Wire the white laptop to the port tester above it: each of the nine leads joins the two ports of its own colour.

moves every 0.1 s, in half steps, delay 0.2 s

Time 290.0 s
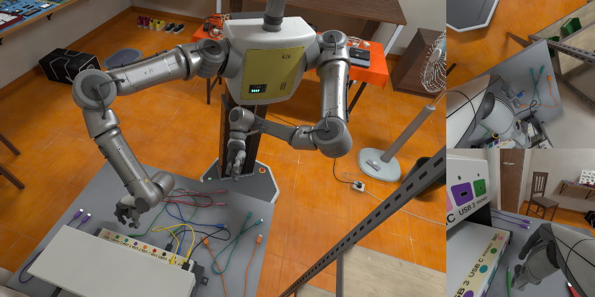C549 R420715343486590459408504539002t518538622i519565624m507547580r489544571e415603389 L516687378482500402500400500017t516473622i517426623m507453580r489456571e588635383

Rt501505500i500495500
Rt501505500i500495500
Rt500501500i500499500
Rt501508497i502492496m500500499r500500499
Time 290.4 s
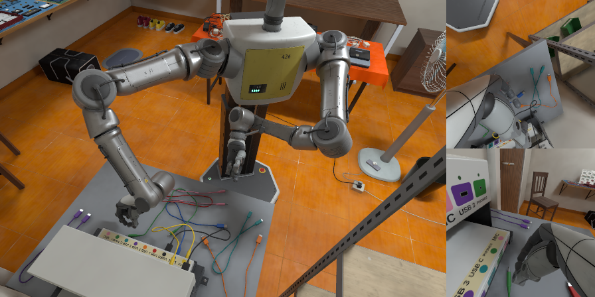C549 R420715343486590459408504539000t519544622i519559624m507547580r489544571e415603389 L516687378482500402500400500017t516473622i517426623m507453580r489456571e588635383

Rt501504499i501496498m500500496r500500497
R500498500t501506498i501494497r500500497
R498502495t500503499i500497499m500500497r500500497
R498502490t500502499m500500497r500500497
R497500488i500498499m500500497r500500497
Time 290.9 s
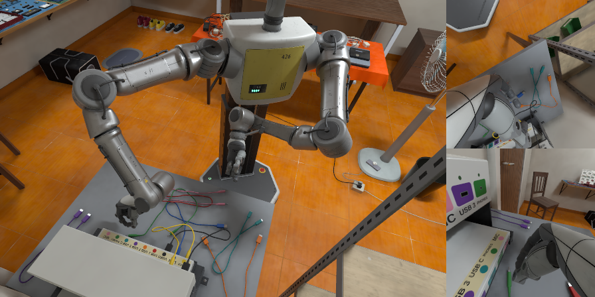C549 R420715343486590459408504539000t519545622i520557624m507547576r489544568e415603389 L516687378482500402500400500017t516473622i517426623m507453580r489456571e588635383

R498498486r500501498
R497498488
R498498490
hold
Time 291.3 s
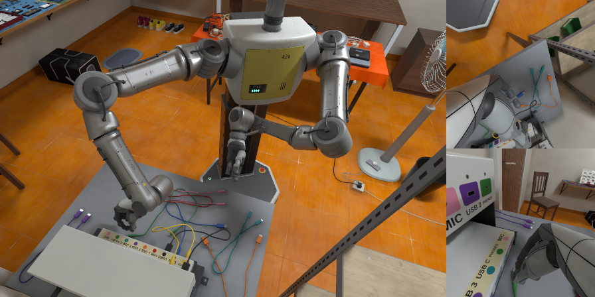C549 R419716340486590459408504539000t519545622i519558624m507547573r489544565e416603388 L516687378482500402500400500017t516473622i517426623m507453580r489456571e588635383

R502496505m500500501
R506494516
R507494519
hold
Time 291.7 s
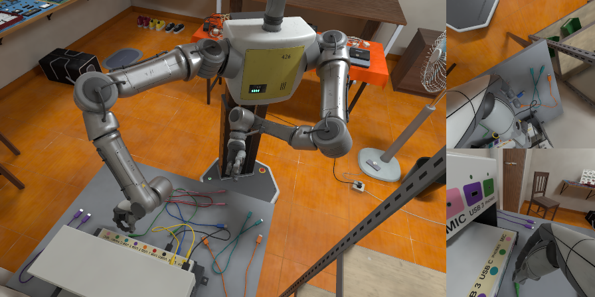C549 R419716339486590459408504539000t519545622i519558624m507547573r489545565e416604388 L516687378482500402500400500017t516473622i517426623m507453580r489456571e588635383

hold
hold
hold
L506496496502498501500
L516492485505494502500e518488495
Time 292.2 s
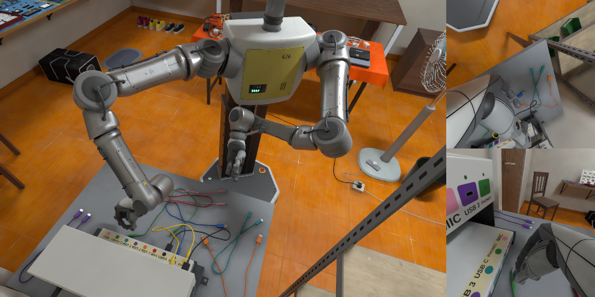C549 R419716341486590459408504539000t519545622i519558624m507547574r489545565e415603388 L516687378482500402500400500017t516473622i517426623m507453580r489456571e588635383

L529488469509486504500e531476490
L544480452514476508500e546462486
L558468436518466513500e560450484
L572454430522460519500e576434484
